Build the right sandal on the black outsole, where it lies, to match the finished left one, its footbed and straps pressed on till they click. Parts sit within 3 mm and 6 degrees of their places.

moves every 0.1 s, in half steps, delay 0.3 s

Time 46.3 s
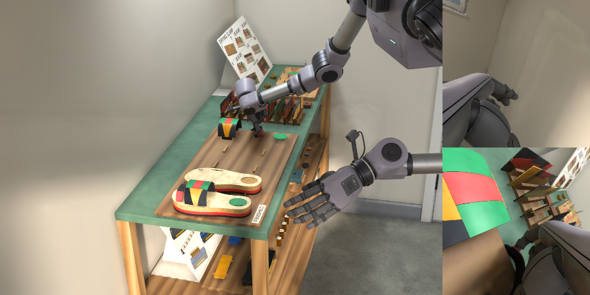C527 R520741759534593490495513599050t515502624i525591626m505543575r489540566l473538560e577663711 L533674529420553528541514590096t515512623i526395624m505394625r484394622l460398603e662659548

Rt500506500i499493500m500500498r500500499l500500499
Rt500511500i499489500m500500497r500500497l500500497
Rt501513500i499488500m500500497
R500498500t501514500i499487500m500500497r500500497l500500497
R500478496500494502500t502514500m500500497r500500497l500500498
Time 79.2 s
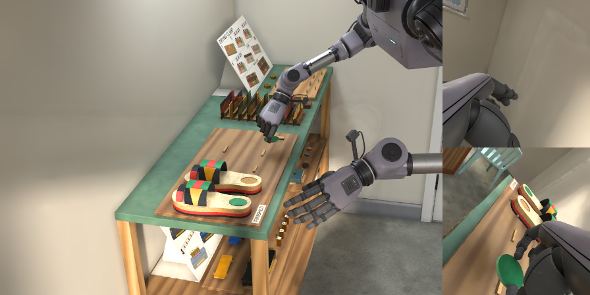C527 R526730713474596508459497409021t515521608i523571610m505544566r488542559l473539553e617643740 L533674529420553528540514590096t515512623i526395624m505394625r484394622l460398603e662659548

R460498395499500494500t500503499
R460500395499500494500l500500501
R462502393497500494500
R462502395
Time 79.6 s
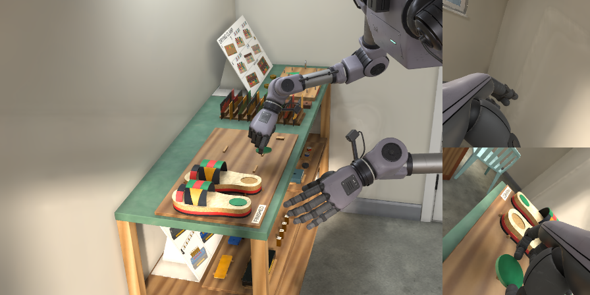C527 R518729690477597507459497409022t516521608i523571610m505545566r488542558l473539553e615662718 L533674529420553528540514590096t515512623i526395624m505394625r484394622l460398603e662659548

R462506401500500496500
R467510411499500494500
R476516436
R484522461498500498500
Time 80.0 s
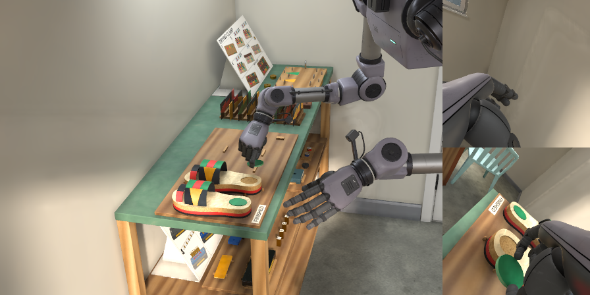C527 R510730668480598506459497409022t515521608i523571610m505545566r488542559l473539553e607673692 L533674529420553528540514590096t515512623i526395624m505394625r484394622l460398603e662659548

R494518482
R497506494500500500500
hold
hold
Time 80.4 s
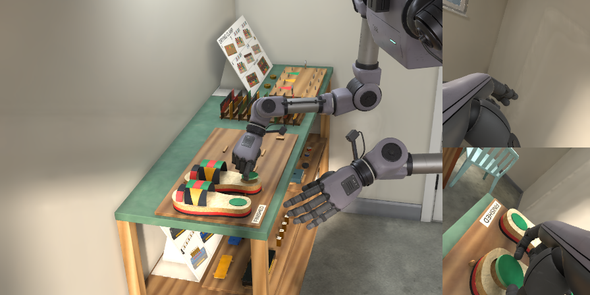C527 R505734656483598505459497409022t515521608i523571610m505545566r488542559l473539553e600674676 L533674529420553528540514590096t515512623i526395624m505394625r484394622l460398603e662659548

R502504502496500496500
R502508504493500495500
R500508504
R500506502
